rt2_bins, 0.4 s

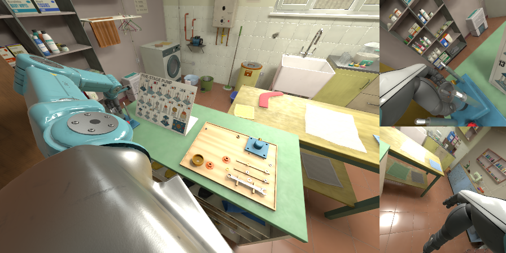R 371 -450 1142, 0 0 -100, 97 -24 0, 96, tips 15 -12 123, 21 106 124, 4 106 125. L 106 832 988, -1 -1 -100, 39 -92 0, 55, tips 15 -12 125, 24 -81 126, 6 -81 125. Base. Head 53 45. Camera 89 65 1459, 43 57 -70, 80 -60 0

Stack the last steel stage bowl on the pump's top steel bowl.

0 128 128 128 128 128 128 0 128 128 128 128 128 128 128 128 128 128 128 128 128 128 128 77 128 135 128 128 122 128 128 122 128 128 128 128 128 128
